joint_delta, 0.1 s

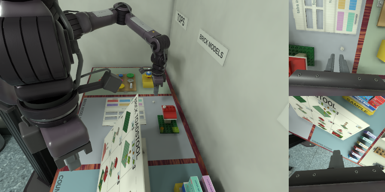R joints 144 25 -134 90 -76 47 75, 515 -199 360, 0 -1 -100, 91 -42 0, 0. L joints 114 76 -130 100 -72 3 -37, 420 438 91, 0 0 -100, -52 85 0, 13. Torso joints 717. Base. Camera 699 -300 642, -34 73 -59, 89 45 4

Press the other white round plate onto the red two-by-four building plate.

R500500500500500500500501 L416532555489519471463500 B500500500
